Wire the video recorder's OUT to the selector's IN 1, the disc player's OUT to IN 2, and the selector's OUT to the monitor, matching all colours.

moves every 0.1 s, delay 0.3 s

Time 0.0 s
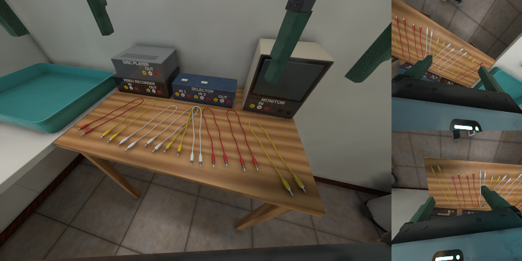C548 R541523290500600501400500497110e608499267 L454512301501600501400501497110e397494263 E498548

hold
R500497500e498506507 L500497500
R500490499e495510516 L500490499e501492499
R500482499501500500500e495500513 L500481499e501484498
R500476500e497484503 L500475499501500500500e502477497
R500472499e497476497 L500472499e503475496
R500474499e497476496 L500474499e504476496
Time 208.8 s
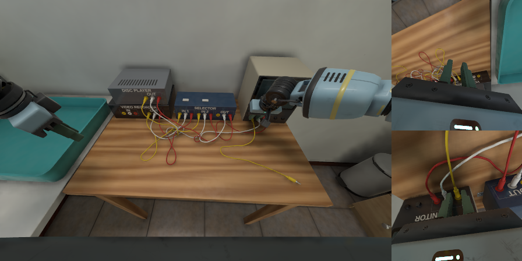C549 R570606360503591541400500509021e612532278 L416572304515597520419500558021e357538238 E500549

R503490497
hold
hold
hold
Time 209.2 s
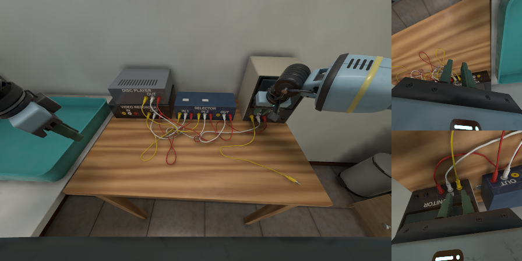C549 R572597357503591541400500509021e615529275 L416572304515597520419500558021e357538238 E500549

R500492495500502500507
R501483488500505500500
R504477476500515500500
R508478465499526499500
R511485458499535499500e505482489
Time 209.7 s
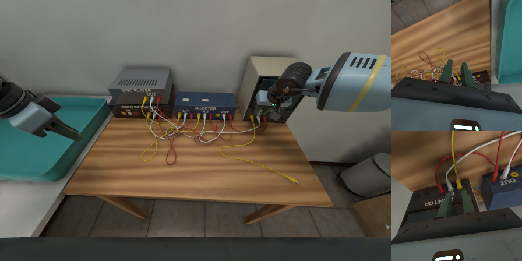C549 R572595356504591541401500511028e616527273 L416572304515597520419500558021e357538238 E500549

R513493455499541500500
R514500454499544500500
R514505454499545500500
R514509453499545499500e501498498
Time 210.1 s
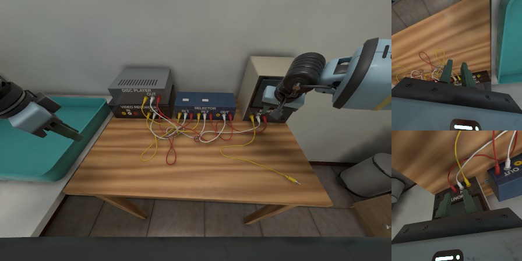C549 R575587341520591536413500550028e619520268 L416572304515597520419500558021e357538238 E500549

R513512453499545499500e502500498
R511514453499545500500e505506497
R511517453499545500500e508509495
R510520454499544500500e508509494
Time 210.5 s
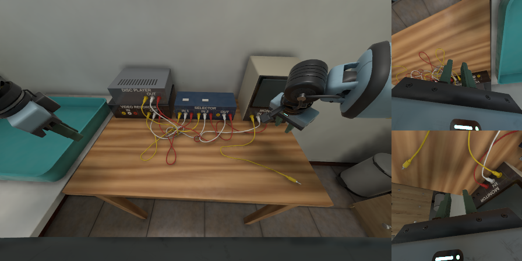C549 R581589321537591517461499592028e620519267 L416572304515597520419500558021e357538238 E500549

R508523456499541500500
R506525463499535500500
R504525471499527500500
R503522482499517500500
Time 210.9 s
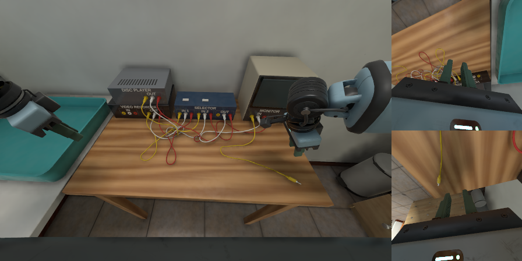C549 R585597301539592490525499597028e625524264 L416572304515597520419500558021e357538238 E500549

R501517491500509500500
R500509497
R500503499
hold
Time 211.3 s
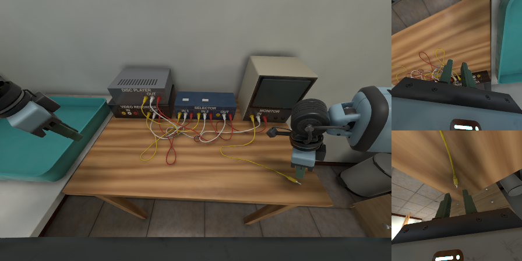C549 R587606291534591477555500583028e627528262 L416572304515597520419500558021e357538238 E500549

hold
R501504502
R502510503
R503515503
R502519503e500514504
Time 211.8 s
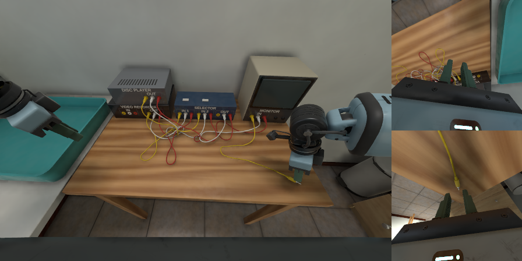C549 R587608290533592477558500582028e628530262 L416572304515597520419500558021e357538238 E500549

R501519502e499515503
R501516501e500511502
R501511500500500500500
R500509499
